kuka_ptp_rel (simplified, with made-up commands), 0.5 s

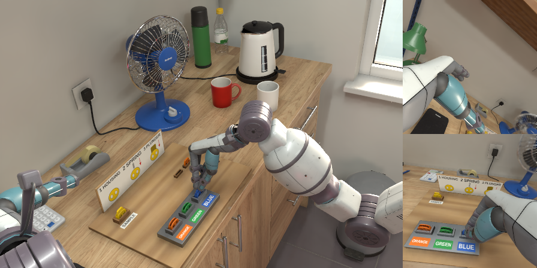R joints 47 13 -2 116 18 -97 39, 739 -202 77, 12 39 -91, 94 -34 -2, 0, tips 21 49 153, 25 63 155, 9 54 88. L joints 75 34 -5 104 60 -76 73, 813 241 456, 31 -87 -37, -94 -34 1, 119, tips 21 13 152, 30 -130 154, 6 -130 154. Torso joints 479. Camera 357 549 873, 35 -72 -60, -92 -38 -8

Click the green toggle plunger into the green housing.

R: PTP_REL {A1 2.18, A2 0.57, A3 0.73, A4 -0.19, A5 1.07, A6 -2.09, A7 -0.18}
R: GRIP(4.8)
R: SET_thumb({thumb_x 0.1, thumb_y -15.8, thumb_z 1.9})
R: SET_index({index_x -2.1, index_y 20.2, index_z 3.0})
R: SET_middle({middle_x 0.0, middle_y -0.1, middle_z 4.9})
L: PTP_REL {A1 -0.09, A2 0.02, A3 0.03, A4 0.11, A5 0.00, A6 -0.01, A7 0.04}
